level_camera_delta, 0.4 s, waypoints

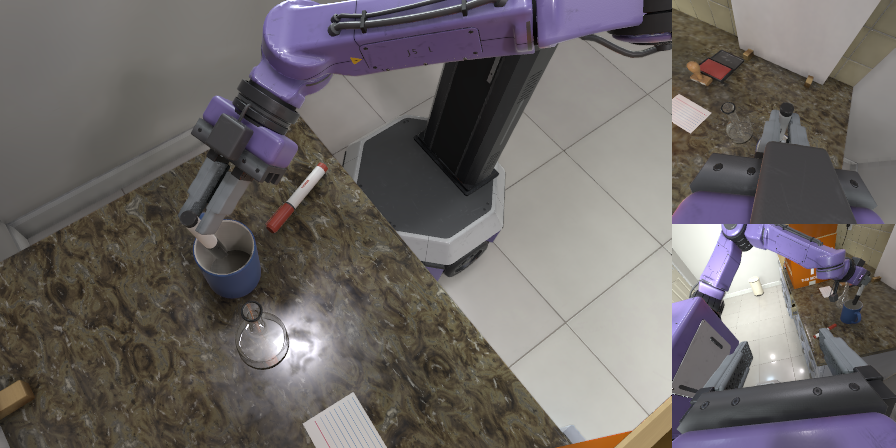R -43 407 740, 48 42 -77, -85 2 -52, 94. L -133 550 277, -52 53 -67, -80 -1 61, 15. Camera 754, 2 90 44, 100 -3 0

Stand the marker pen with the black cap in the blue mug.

R500500500 L500569499500500500485
